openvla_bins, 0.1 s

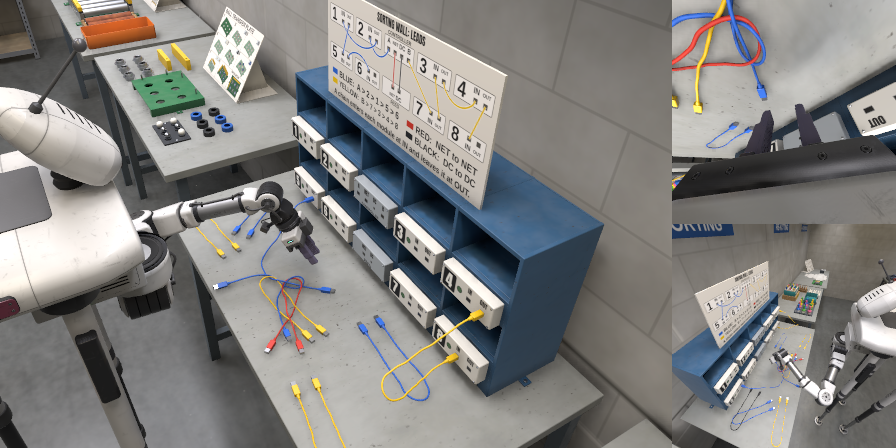R -63 88 1622, 50 71 50, 10 -62 78, 32. Base. Camera 1173, 0 -78 -62

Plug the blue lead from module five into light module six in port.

133 141 126 129 132 132 74 128 128 128
